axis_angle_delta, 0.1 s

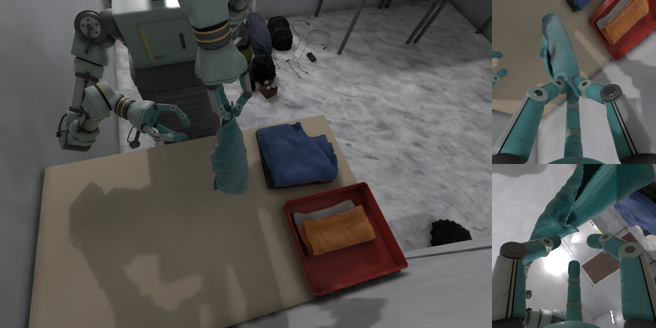R 477 -16 311, 58 80 -16, -79 50 -36, 40, tips 0 -28 147, 24 14 147, -24 14 147. L 567 110 478, 24 13 -96, 21 96 19, 1, tips 0 8 148, 3 -7 146, -7 -6 148. Base. Camera 890 29 897, -41 16 -90, 27 96 5

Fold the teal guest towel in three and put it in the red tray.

right position: 0.2 0.1 0.0; rotation: 0.69 0.71 -0.13 11.2; gripper: 4.0; thumb: 0.0 0.0 0.0; index: 0.0 0.0 0.0; middle: 0.0 0.0 0.0
left position: -0.3 0.1 -0.1; rotation: -0.15 0.01 0.99 4.6; gripper: 3.9; thumb: 0.0 -2.9 -2.0; index: -2.9 2.2 -2.9; middle: 3.4 2.2 -3.1
base: 0.0 0.0 0.0
